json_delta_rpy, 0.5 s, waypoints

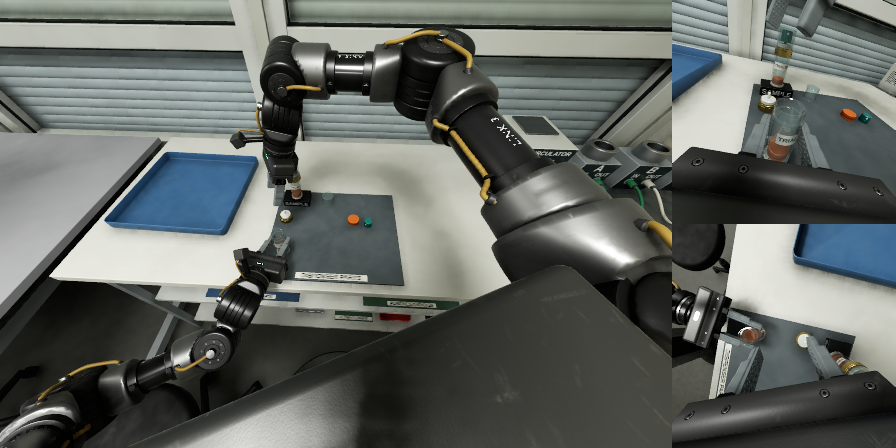R 573 -19 971, -1 29 -96, 100 4 0, 61. L 498 4 860, 81 -55 -20, -56 -83 1, 36. Head -20 53. Camera 120 -26 1390, 57 -21 -80, -35 -94 0

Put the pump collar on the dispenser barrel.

{"right": {"position": {"x": 39.6, "y": -13.5, "z": -107.3}, "rotation": {"roll": -17.0, "pitch": -0.5, "yaw": 20.4}}, "left": {"position": {"x": 0.1, "y": 0.0, "z": -1.1}, "rotation": {"roll": 0.1, "pitch": 0.2, "yaw": 0.0}, "grip": 0.01}, "head": {"pan": 0.2, "tilt": 0.0}}
